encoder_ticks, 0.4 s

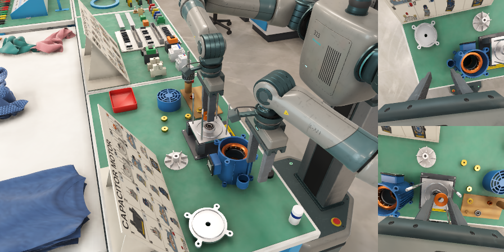R joints 101 19 -97 106 99 -85 87, 541 -17 935, 0 -1 -100, -3 -100 1, 43. L joints 91 55 -77 118 97 -102 -119, 520 293 976, 0 0 -100, -5 -100 0, 62. Torso joints 634. Base. Camera 877 769 1621, -24 -71 -66, -95 32 0
3196,2266,948,3251,3176,1086,3040,43,3088,2673,1172,3390,3157,889,697,62,634,0,0,2048

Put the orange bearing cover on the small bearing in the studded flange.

3173,2239,941,3239,3149,1102,3035,37,3088,2674,1172,3391,3157,889,697,62,634,0,0,2048
